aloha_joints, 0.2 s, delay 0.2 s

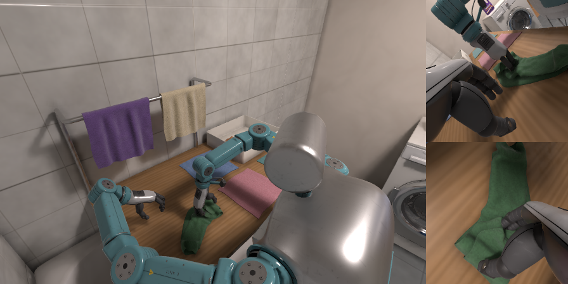R joints 111 11 -103 90 97 -74 -3, 477 -23 35, -8 -53 -84, 14 83 -54, 47, tips 15 16 124, 21 77 125, 4 79 125. L joints 87 28 -52 53 109 -101 -82, 588 183 97, -6 -19 -98, 31 93 -20, 46, tips 15 -16 124, 21 -77 125, 4 -77 125. Torso joints 185. Base. Camera 30 456 762, 57 -64 -51, -75 -66 -1
[1.521, 0.492, -0.903, 0.920, 1.903, -1.758, -1.425, 0.48, 0.015, -0.016, 0.124, 0.021, -0.077, 0.125, 0.004, -0.077, 0.125, 1.931, 0.191, -1.798, 1.571, 1.687, -1.287, -0.056, 0.49, 0.015, 0.016, 0.124, 0.021, 0.077, 0.125, 0.004, 0.079, 0.125, 0.185, 0.000, 0.000, 0.000]

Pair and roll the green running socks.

[1.521, 0.490, -0.905, 0.916, 1.901, -1.757, -1.427, 0.49, 0.015, -0.016, 0.125, 0.021, -0.078, 0.125, 0.004, -0.077, 0.125, 1.884, 0.352, -1.751, 1.715, 1.632, -1.076, -0.064, 0.48, 0.015, 0.017, 0.125, 0.021, 0.076, 0.125, 0.004, 0.079, 0.125, 0.185, 0.000, 0.000, 0.000]
